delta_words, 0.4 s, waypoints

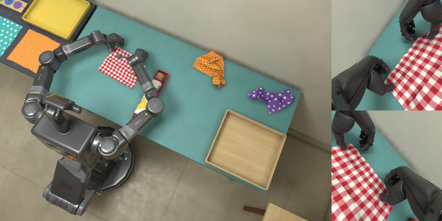R -160 1601 807, -1 100 -2, 20 2 98, 39, tips 15 20 124, 21 74 125, 4 75 125, -13 75 122, -28 77 109. L -303 1600 898, -2 100 -1, -79 -2 -62, 40, tips 15 -19 124, 21 -74 125, 4 -74 125, -13 -75 121, -27 -77 109. Base. Camera 1626, 1 96 28, 100 -1 0

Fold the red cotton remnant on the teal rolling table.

R right 1 down 11 away 1 tipaway 0 open 1t500499500i500500500m500499500r500501500l500500500 L down 11 away 1 tipaway 0 close 1t500500500i500500500m500500500r500500500l500500500
